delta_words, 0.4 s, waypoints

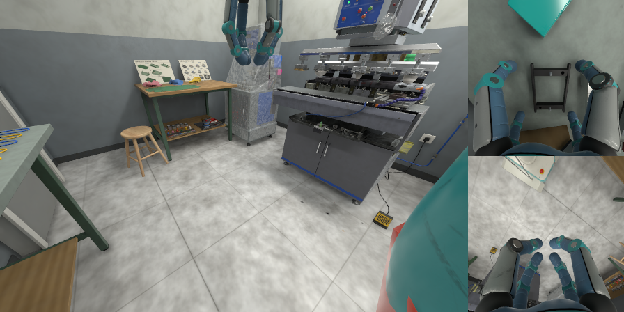R 30 -3 301, 0 100 0, -45 0 89, 20, tips 0 -17 123, 17 0 123, 0 17 123, -16 0 123. L -695 231 -175, 0 100 0, 35 0 94, 111, tips 0 63 123, 62 0 123, 0 -62 123, -63 0 123. Base. Head -41 32. Camera 250, 0 53 85, 100 0 0

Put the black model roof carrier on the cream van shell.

R right 0 tipaway 0 open 1t500500500i499500500m500500500r500500500 L down 10 close 12t500496500i492500500m500508500r506500500 B500500500
